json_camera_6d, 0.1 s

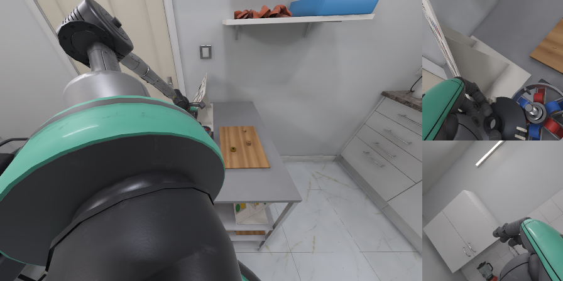R 551 -17 -120, 47 -61 64, 79 -3 -62, 96, tips 15 -12 123, 21 106 124, 4 106 125, -13 107 122, -28 104 102. L -99 -92 800, 1 76 65, -26 62 -74, 11, tips 17 -28 107, 18 -64 107, 6 -45 63, -10 -43 56, -22 -41 51. Base. Head 63 40. Camera 568, -3 -76 -65
{"right": {"position": [0.551, -0.017, -0.120], "rotation": [-0.397, -0.793, -0.462, 0.786, -0.033, -0.617], "gripper": 0.096, "thumb": [0.015, -0.012, 0.123], "index": [0.021, 0.106, 0.124], "middle": [0.004, 0.106, 0.125], "ring": [-0.013, 0.107, 0.122], "little": [-0.028, 0.104, 0.102]}, "left": {"position": [-0.099, -0.092, 0.800], "rotation": [0.966, 0.162, -0.200, -0.258, 0.625, -0.737], "gripper": 0.011, "thumb": [0.017, -0.028, 0.107], "index": [0.018, -0.064, 0.107], "middle": [0.006, -0.045, 0.063], "ring": [-0.010, -0.043, 0.056], "little": [-0.022, -0.041, 0.051]}, "base": [0.000, 0.000, 0.000], "head": [1.103, 0.690]}

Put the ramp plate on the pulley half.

{"right": {"position": [0.551, -0.016, -0.121], "rotation": [-0.397, -0.793, -0.463, 0.786, -0.033, -0.617], "gripper": 0.096, "thumb": [0.015, -0.012, 0.123], "index": [0.021, 0.106, 0.124], "middle": [0.004, 0.106, 0.125], "ring": [-0.013, 0.107, 0.122], "little": [-0.028, 0.104, 0.102]}, "left": {"position": [-0.088, -0.091, 0.797], "rotation": [0.967, 0.153, -0.203, -0.254, 0.627, -0.737], "gripper": 0.000, "thumb": [0.017, -0.032, 0.105], "index": [0.019, -0.059, 0.105], "middle": [0.006, -0.044, 0.063], "ring": [-0.010, -0.043, 0.055], "little": [-0.021, -0.041, 0.051]}, "base": [0.000, 0.000, 0.000], "head": [1.103, 0.689]}
